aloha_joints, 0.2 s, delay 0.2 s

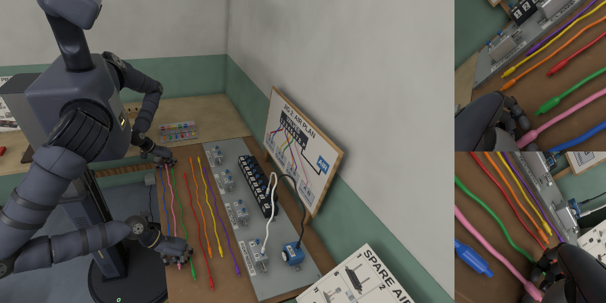R joints -49 29 -3 127 -23 -46 33, 260 -335 -1, 6 -34 -94, 100 5 5, 11, tips 17 29 106, 18 65 108, 7 43 74, -10 40 66, -21 39 59. L joints 37 48 -121 131 -21 -92 118, 227 172 -2, 0 0 -100, -99 -11 0, 10, tips 17 -29 106, 18 -65 108, 6 -43 74, -10 -40 66, -21 -39 60. Torso joints 786. Base. Camera 304 -762 843, 19 75 -63, 98 -21 4
[0.647, 0.830, -2.107, 2.287, -0.359, -1.600, 2.055, 0.11, 0.017, -0.029, 0.106, 0.018, -0.065, 0.108, 0.006, -0.043, 0.074, -0.010, -0.040, 0.066, -0.021, -0.039, 0.060, -0.853, 0.513, -0.060, 2.224, -0.398, -0.801, 0.568, 0.11, 0.017, 0.029, 0.106, 0.018, 0.065, 0.108, 0.007, 0.043, 0.074, -0.010, 0.040, 0.066, -0.021, 0.039, 0.059, 0.786, 0.000, 0.000, 0.000]

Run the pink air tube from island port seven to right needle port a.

[0.646, 0.829, -2.107, 2.285, -0.359, -1.599, 2.055, 0.03, 0.017, -0.034, 0.106, 0.018, -0.060, 0.108, 0.006, -0.043, 0.074, -0.010, -0.040, 0.065, -0.021, -0.039, 0.060, -0.852, 0.511, -0.061, 2.221, -0.399, -0.799, 0.568, 0.04, 0.017, 0.034, 0.106, 0.018, 0.060, 0.108, 0.007, 0.043, 0.074, -0.010, 0.041, 0.066, -0.021, 0.039, 0.059, 0.786, 0.000, 0.000, 0.000]
